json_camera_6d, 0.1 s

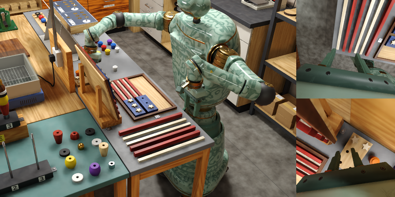R -313 -129 1982, -11 94 33, -95 -20 23, 34. L 183 44 1587, -2 82 57, -47 -52 72, 60. Base. Camera 1101, 3 -82 -57
{"right": {"position": [-0.313, -0.129, 1.982], "rotation": [-0.279, 0.289, -0.916, -0.954, -0.196, 0.229], "gripper": 0.034}, "left": {"position": [0.183, 0.044, 1.587], "rotation": [-0.882, 0.254, -0.398, -0.471, -0.516, 0.715], "gripper": 0.060}, "base": [0.000, 0.000, 0.000]}

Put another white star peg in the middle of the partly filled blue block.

{"right": {"position": [-0.360, -0.136, 1.994], "rotation": [-0.411, 0.233, -0.881, -0.897, -0.276, 0.345], "gripper": 0.034}, "left": {"position": [0.183, 0.044, 1.587], "rotation": [-0.882, 0.254, -0.398, -0.471, -0.516, 0.715], "gripper": 0.060}, "base": [0.000, 0.000, 0.000]}
